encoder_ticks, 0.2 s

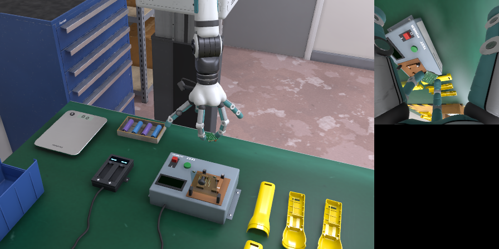R joints -32 45 116 3 6 -75, 483 265 154, 18 12 -98, -25 97 7, 158, tips 0 -119 127, 114 -37 128, 70 97 128, -19 30 148, -36 -12 148. Torso joints 833. Camera 1350 486 840, -76 -25 -60, -33 94 2
1685,2563,3369,2078,2119,1195,158,0,-119,127,114,-37,128,70,97,128,-19,30,148,-36,-12,148,833

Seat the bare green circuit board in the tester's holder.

1697,2591,3318,2066,2113,966,158,0,-119,127,114,-37,128,70,97,128,-18,29,148,-36,-11,148,833
